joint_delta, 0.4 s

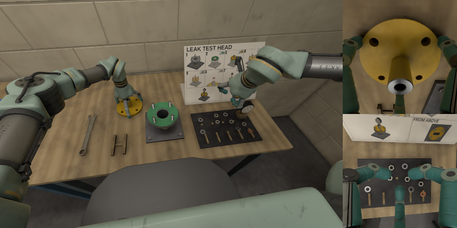R joints 108 64 -109 131 -143 94 -18, 477 -320 997, 47 -11 -88, -46 -88 -14, 32, tips 0 -24 133, 21 12 133, -21 12 133. L joints 84 17 -102 57 -114 90 -45, 627 149 836, 0 0 -100, 52 -85 0, 133, tips 0 75 148, 64 -37 147, -64 -37 148. Torso joints 364. Base. Head -8 52. Camera 103 -12 1391, 61 -9 -79, -14 -99 0

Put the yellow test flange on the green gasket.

R502503500505498502501501t500500499i500500500m500500500 L516506499516501513504485t500468503i457524500m543526500 B500500500
